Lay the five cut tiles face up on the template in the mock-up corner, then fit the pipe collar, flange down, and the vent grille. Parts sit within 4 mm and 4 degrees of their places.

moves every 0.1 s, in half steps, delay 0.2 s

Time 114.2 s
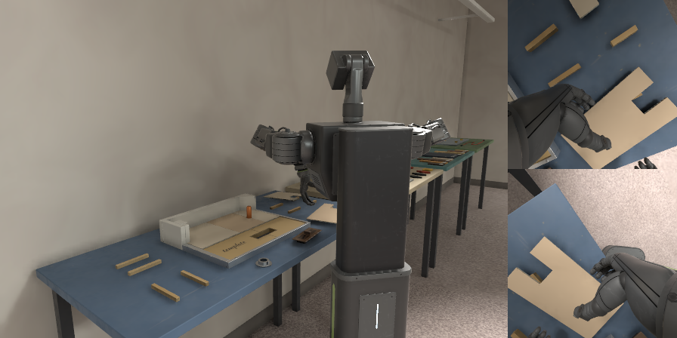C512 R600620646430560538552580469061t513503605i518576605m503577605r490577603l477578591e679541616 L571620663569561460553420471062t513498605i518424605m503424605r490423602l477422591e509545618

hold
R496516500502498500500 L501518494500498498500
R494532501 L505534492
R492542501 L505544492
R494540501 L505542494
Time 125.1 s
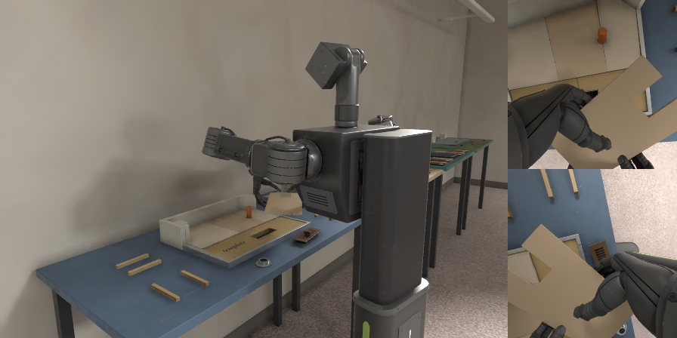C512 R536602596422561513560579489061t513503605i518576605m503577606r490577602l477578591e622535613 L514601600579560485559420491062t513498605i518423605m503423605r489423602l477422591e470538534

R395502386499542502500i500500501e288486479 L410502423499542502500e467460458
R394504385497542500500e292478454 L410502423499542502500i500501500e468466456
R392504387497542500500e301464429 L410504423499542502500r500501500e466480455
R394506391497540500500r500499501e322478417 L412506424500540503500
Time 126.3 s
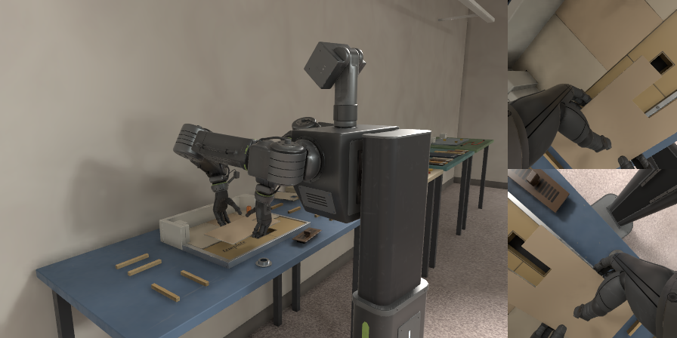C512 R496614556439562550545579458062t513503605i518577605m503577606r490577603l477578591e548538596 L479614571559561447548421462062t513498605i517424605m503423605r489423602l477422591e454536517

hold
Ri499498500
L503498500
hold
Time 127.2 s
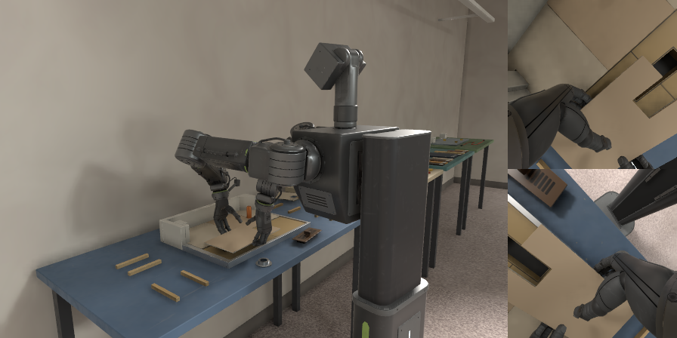C512 R496620556439562550545579458061t513503605i517576605m503577606r490577602l477578591e547541596 L479620571559561447548421461062t513498605i518424605m503423605r489423602l477422591e455540518

L503498502
Ri501500500 Li499500501r499500500
R503498500r500500501 L503498500
Li499500500
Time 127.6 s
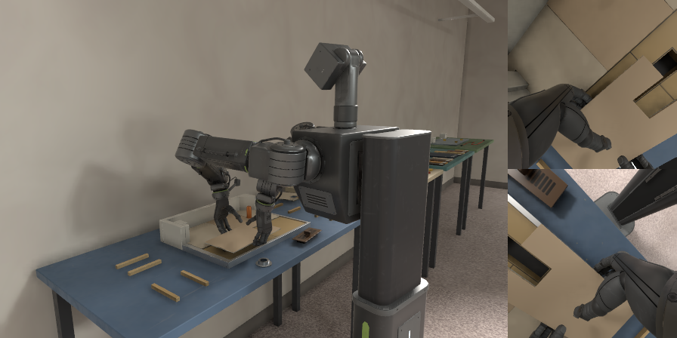C512 R496620556439562550545579458061t513503605i517576605m503577606r490577602l477578591e547541596 L479620571559562447548421461062t513498605i518424605m503423605r490423602l477422591e455540518

hold
hold
R504500498 L504500498i500501500
R511510496499500502500r500499499 L509510494499500502500
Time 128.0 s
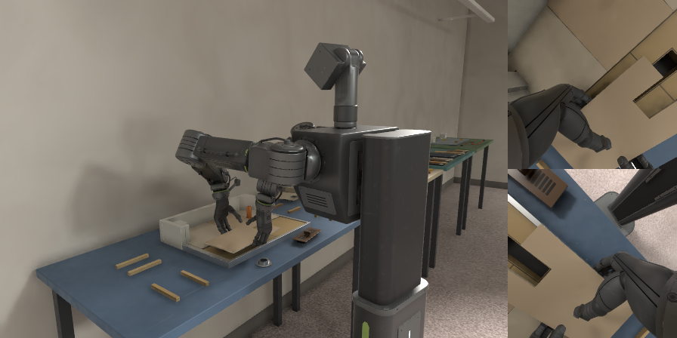C512 R496620556439562550545579458062t513503605i518576605m503577606r490577603l477578591e547541596 L479620571559562447548421461062t513498605i517423605m503423605r489423602l477422591e455540518

R516522492497500500500i499499500 L517522490498500503500r500501499
R519526492494500498500 L517528490501502506500
R516522492492500494500 L512526494504502508500
R514514491490498487500r499500500 L502518501510502513500r500501500
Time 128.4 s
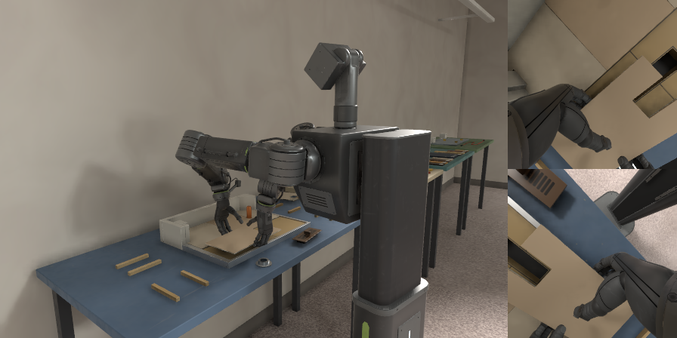C512 R497622556439562550545579458062t513503605i518576605m503577606r490577602l477578591e548542596 L480622571558561447548421462062t513498605i517423605m503423605r489423602l477422591e455540518

R513508490486498482500 L495510506517502518500
R514504488486496479500 L491504508520502520500
R514502488484496481500 L490502507518502519500r500500501
R510500490488498486500r501499500 L494500505513502512500
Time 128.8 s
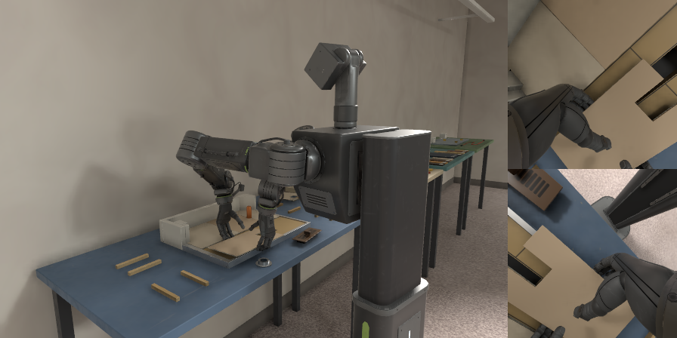C512 R499625555442567546550574454062t513503605i517576605m503577606r489577602l477578591e548545597 L481626571554567449552426458062t513498605i517424605m503423605r489424601l477422591e455540518

Li500499500
Rr501500500
Ri500501500
hold
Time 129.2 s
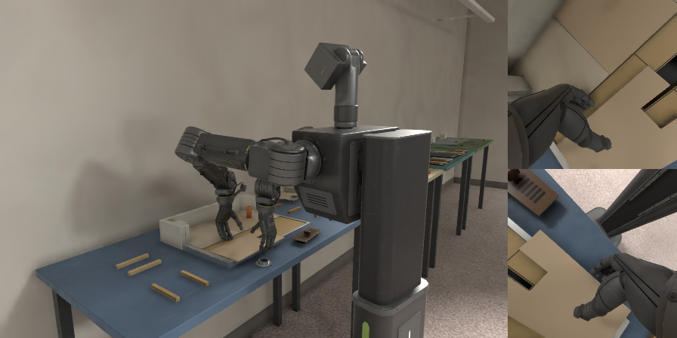C512 R501626553448575540556566450061t513503605i517576605m503577606r489577602l477578591e549546597 L479626572548575454557434452061t513498605i517424605m503424605r489423602l477422591e455538518

hold
Lm500499500
L501496498
L501474498
R503498500503500500500 L501446498
R505496496512506504500 L501416498
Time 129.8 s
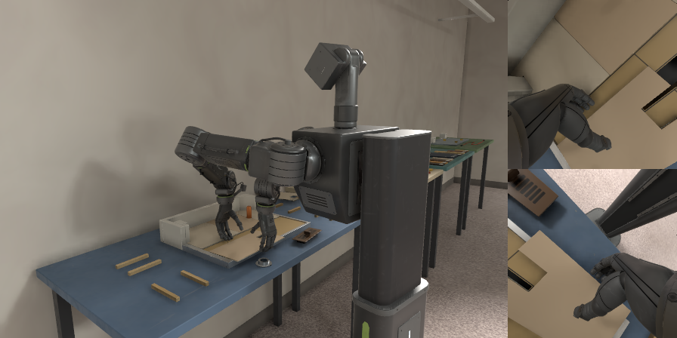C512 R501626553448576540557565450062t513503605i517577605m503577606r490577602l477578591e549546597 L479626572547575455558434451062t513498605i517424606m503424605r489423602l477422591e455537518

R506494492521510508500 L501400496
R508494489530514513500e467496468 L490398487
R508494489532516514500e472514471 L475408474
R501494496524512511500e481526478 L454432458
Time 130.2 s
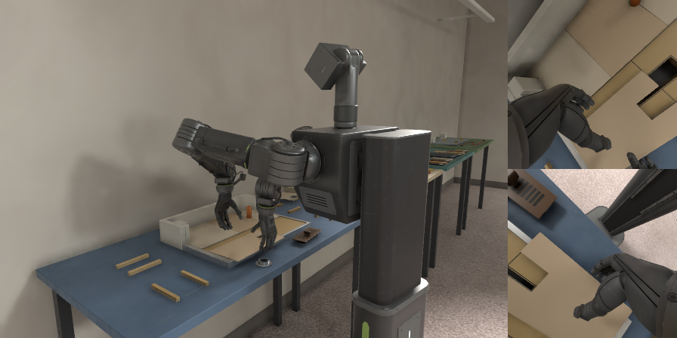C512 R501625553448571547554570453062t513503605i517577605m503577606r490577602l477578591e547545596 L479614572547576455558435451062t513498605i517424605m503423605r489423602l477422591e454531515

R493496502515508506500 L439458444
R487498510e503522502 L439478444
R484498515m500499500e508524506 L448488453
R482498517 L468494469
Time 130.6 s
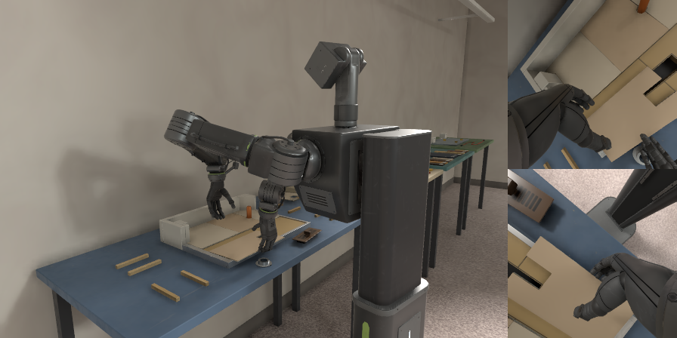C512 R501624552448562559547578459062t513503605i517577605m503578606r490577602l477578591e544547592 L471603565548576455558435451062t513498605i517424605m503423605r489423602l477422591e451525506

R483498520
R483500520
R482500517m500498500 L501498498
R482500517m500498499
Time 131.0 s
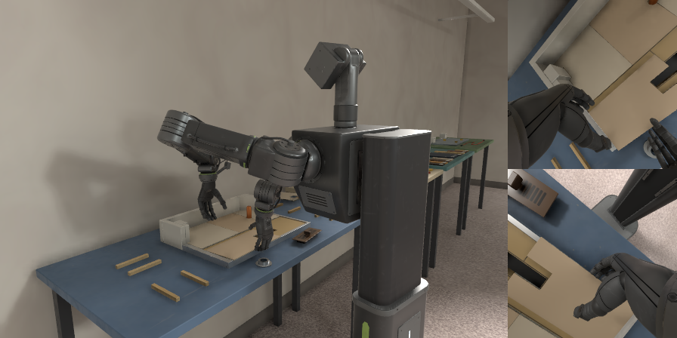C512 R498624555448562559547579459062t513503605i517577605m503578605r490577602l477578591e545550593 L466602560548575455558434451062t513498605i517424605m503423605r489423602l477422591e448524499

R484498515
R489498512m500498500
hold
R506496495m500500501
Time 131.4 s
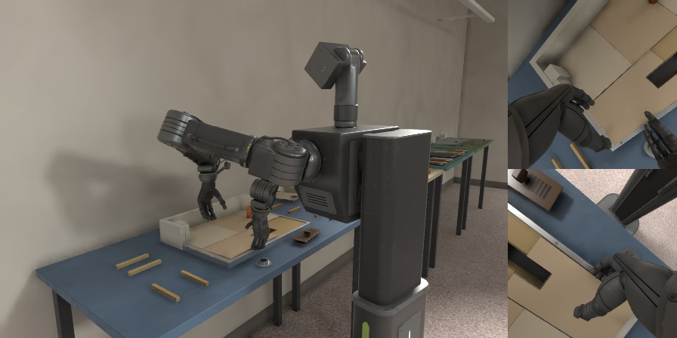C512 R495624558448561559547579459061t513503605i517577605m503576605r490577602l477578591e545550593 L466602560548575455558434451062t513498605i517424605m503423605r489423602l477422591e448524499

R518490486502500501500m500501500
R524476481505500504500
R526462479505500506500m500501500
R523454482507500508500
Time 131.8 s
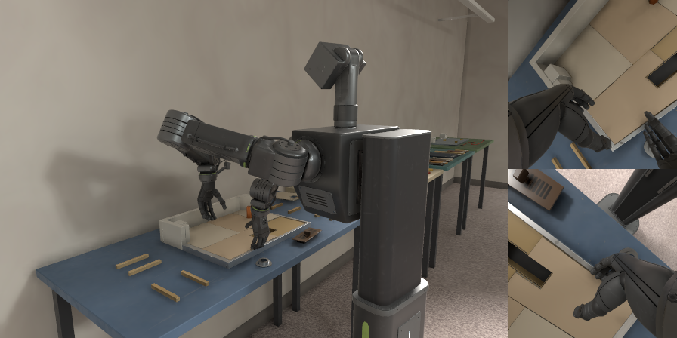C512 R496623557448561559546579460061t513503605i517577605m503576605r490577602l477578591e545550594 L466602560548575455558434451062t513498605i517424605m503423605r489423602l477422591e448524499

R519454484507500508500e495468496
R513466490
hold
hold
